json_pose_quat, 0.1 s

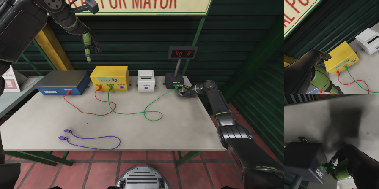R 672 -280 847, 68 73 -5, -11 4 -99, 0, tips 14 37 124, 16 60 126, 7 44 65, -10 42 58, -22 41 53. L 545 221 1159, 0 0 -100, -100 0 0, 96, tips 15 12 123, 21 -106 124, 4 -106 125, -13 -107 122, -28 -104 102. Base. Camera 104 0 1342, 70 0 -71, 0 -100 0
{"right": {"position": [0.672, -0.280, 0.847], "rotation": [0.655, -0.657, 0.304, -0.217], "gripper": 0.000, "thumb": [0.014, 0.037, 0.124], "index": [0.016, 0.060, 0.126], "middle": [0.007, 0.044, 0.065], "ring": [-0.010, 0.042, 0.058], "little": [-0.022, 0.041, 0.053]}, "left": {"position": [0.545, 0.221, 1.159], "rotation": [0.001, 0.707, -0.707, -0.001], "gripper": 0.096, "thumb": [0.015, 0.012, 0.123], "index": [0.021, -0.106, 0.124], "middle": [0.004, -0.106, 0.125], "ring": [-0.013, -0.107, 0.122], "little": [-0.028, -0.104, 0.102]}, "base": [0.000, 0.000, 0.000]}

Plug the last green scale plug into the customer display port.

{"right": {"position": [0.678, -0.279, 0.848], "rotation": [0.659, -0.651, 0.305, -0.222], "thumb": [0.016, 0.053, 0.119], "index": [0.019, 0.042, 0.120], "middle": [0.007, 0.044, 0.064], "ring": [-0.010, 0.043, 0.057], "little": [-0.021, 0.041, 0.053]}, "left": {"rotation": [0.000, 0.707, -0.707, -0.001]}}
